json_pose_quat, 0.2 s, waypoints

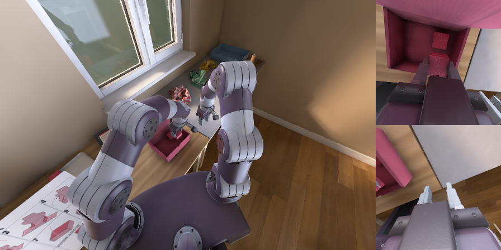R 426 -276 904, 0 0 -100, 34 -94 1, 40. L 409 -95 901, 17 12 -98, 52 -85 -1, 46. Base. Camera 11 -26 1519, 55 -19 -81, -33 -94 0
{"right": {"position": [0.426, -0.276, 0.904], "rotation": [0.003, 0.985, 0.174, 0.002], "gripper": 0.040}, "left": {"position": [0.409, -0.095, 0.901], "rotation": [0.033, -0.957, -0.269, -0.100], "gripper": 0.046}, "base": [0.000, 0.000, 0.000]}

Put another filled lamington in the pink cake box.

{"left": {"position": [0.406, -0.095, 0.833], "gripper": 0.045}}
